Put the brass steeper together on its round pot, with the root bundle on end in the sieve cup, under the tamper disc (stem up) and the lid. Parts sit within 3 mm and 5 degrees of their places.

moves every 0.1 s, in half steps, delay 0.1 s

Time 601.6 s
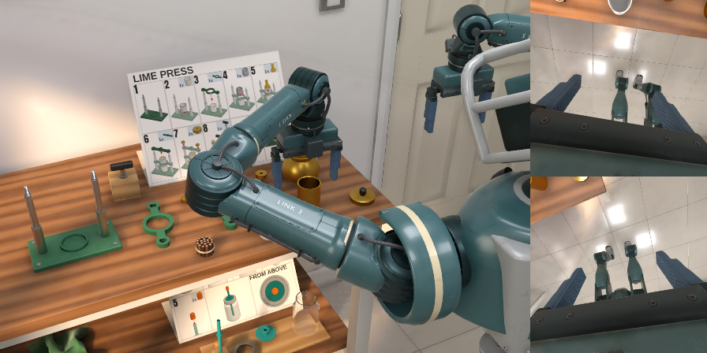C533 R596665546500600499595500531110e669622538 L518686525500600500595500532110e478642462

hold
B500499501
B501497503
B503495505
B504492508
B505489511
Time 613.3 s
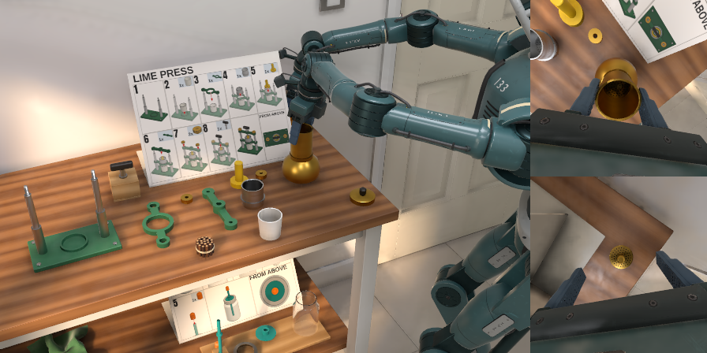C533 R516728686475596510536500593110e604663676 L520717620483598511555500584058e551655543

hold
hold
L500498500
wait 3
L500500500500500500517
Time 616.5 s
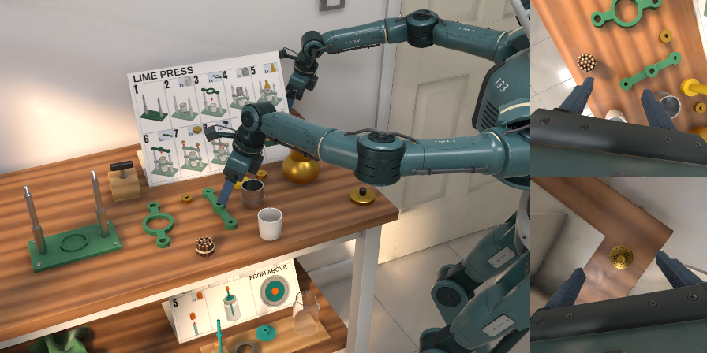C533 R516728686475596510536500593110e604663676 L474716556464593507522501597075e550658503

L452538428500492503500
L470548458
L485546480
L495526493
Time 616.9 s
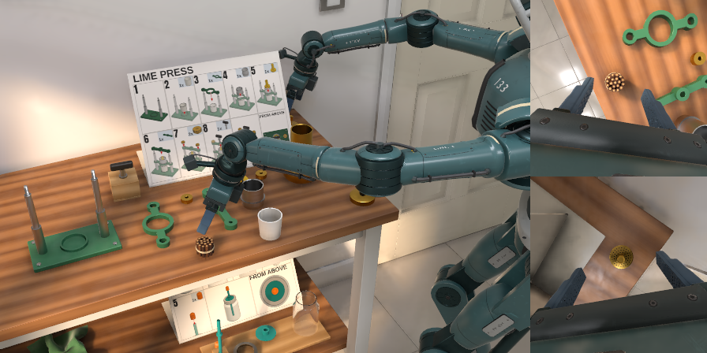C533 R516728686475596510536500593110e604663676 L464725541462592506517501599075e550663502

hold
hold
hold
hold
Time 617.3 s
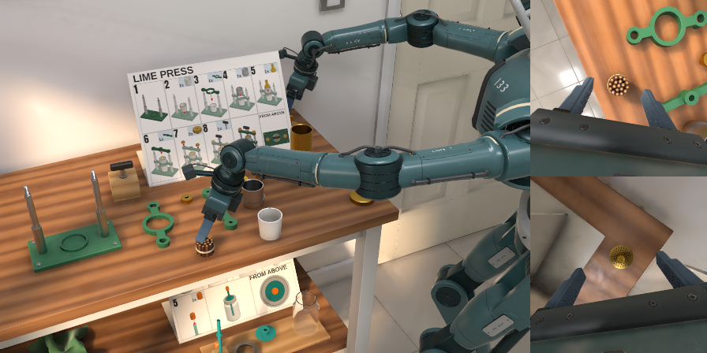C533 R516728686475596510536500593110e604663676 L463728541462592506517501599075e549665502

L500524503500500500488
L499546504
L498554506
L498546503
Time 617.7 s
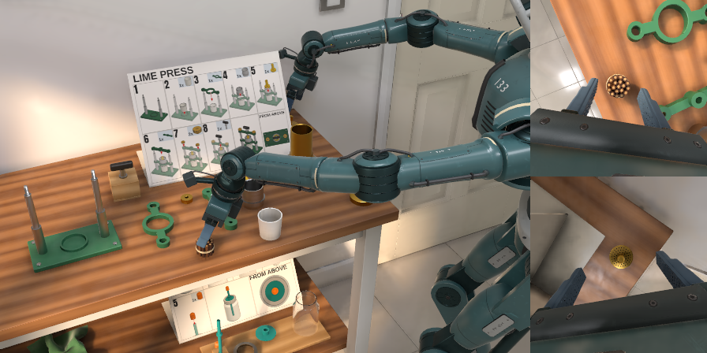C533 R516728686475596510536500593110e604663676 L463734541462592506517501599063e549667503

L499526502
hold
L500500500
hold
hold
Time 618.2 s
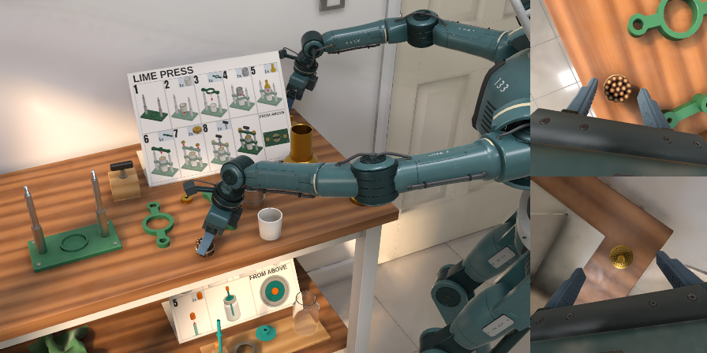C533 R516728686475596510536500593110e604663676 L463739541462592506517501599063e549671506

hold
L500500500500500500460
L500500500500500500460
L500500500500500500460
L500500500500500500460
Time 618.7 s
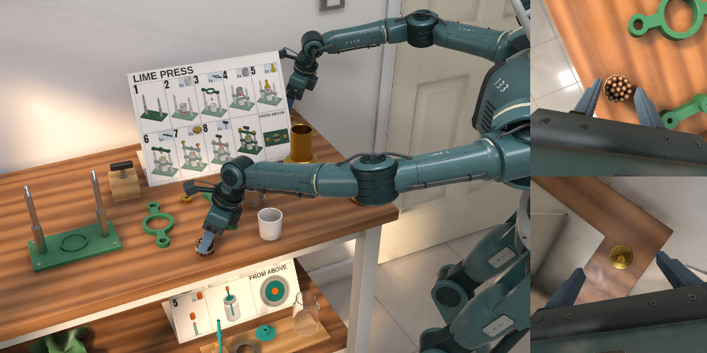C533 R516728686475596510536500593110e604663676 L463739541462592506517501599047e549671505

L500500500500500500460
L500500500500500500490
L502484501500500500490
L503454502500502500490
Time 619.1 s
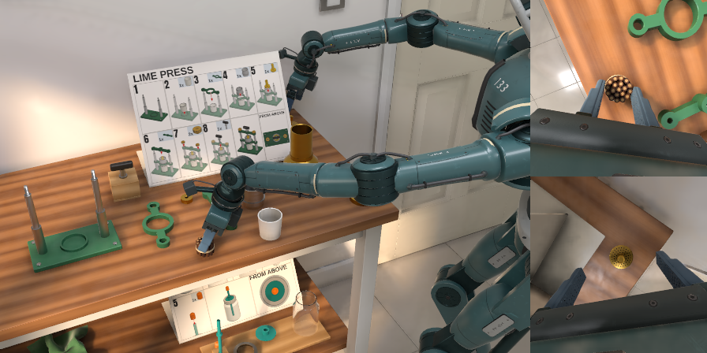C533 R516728686475596510536500593110e604663676 L463739541462592506517501599041e549671505

L512428514
L523418532502502501500
L537426550500504500500
L548444564501506498500
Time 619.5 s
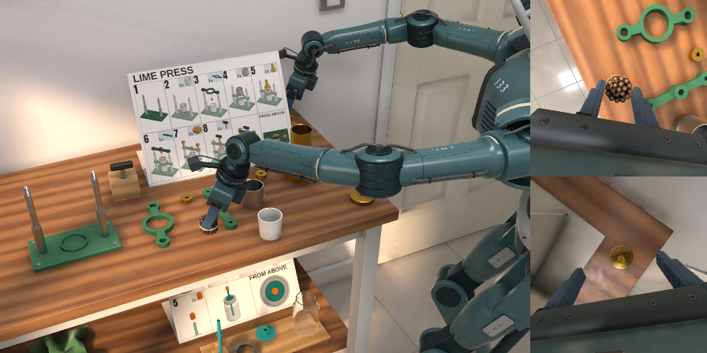C533 R516728686475596510536500593110e604663676 L466723546461592507519500598041e550663502

L557458576501506498500
L560466579500506500500
L560468582500506500500
L559470580500508500500e497474523
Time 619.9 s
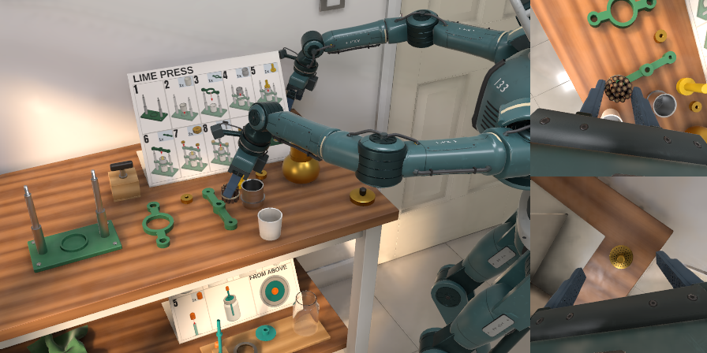C533 R516728686475596510536500593110e604663676 L479714563462592509523500597041e550657501

L560468582500508500500e496472530
L560468579501506498500e498476532
L559470580501506498500
L559468580500508500500
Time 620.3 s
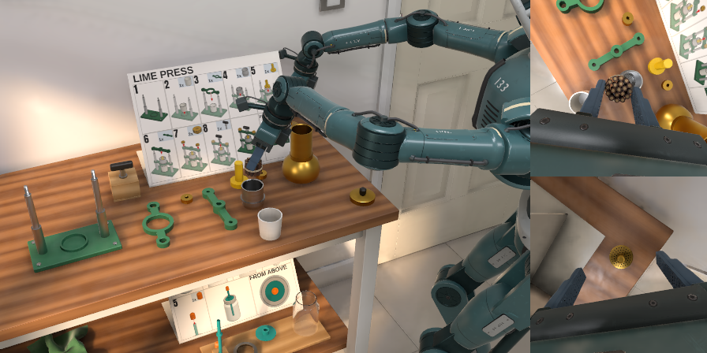C533 R516728686475596510536500593110e604663676 L492707580462592511528500596041e549652507

R500500500 L559468580500508500500
L560468579500506500500
L560468579500506500500
L560468582500506500500
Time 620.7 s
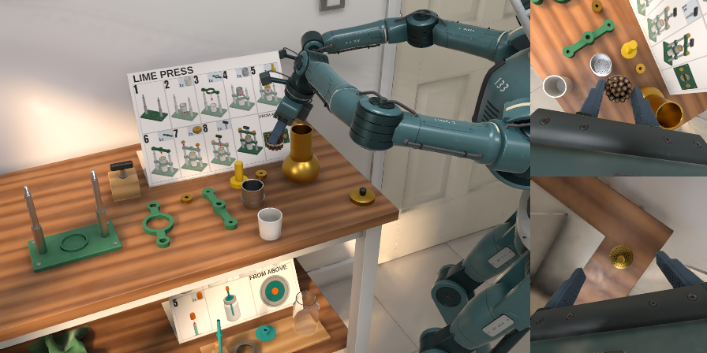C533 R516728686475596510536500593110e604663676 L506700598463592513533500594041e549647518

L559468580501506498500
L559472580
L550490566500502500500
L533520545
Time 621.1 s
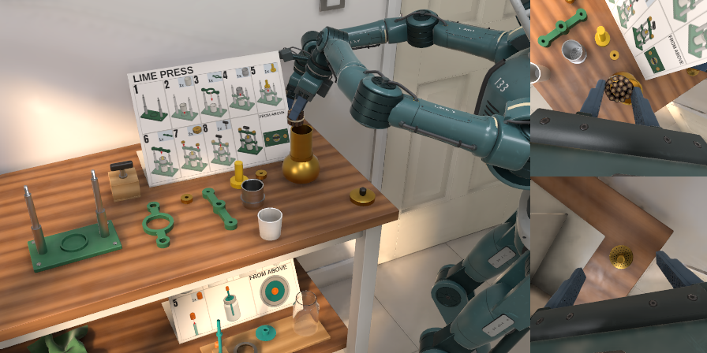C533 R516728686475596510536500593110e604663676 L518694615464592515536500593041e551643531

L515532522
hold
L502504501
hold
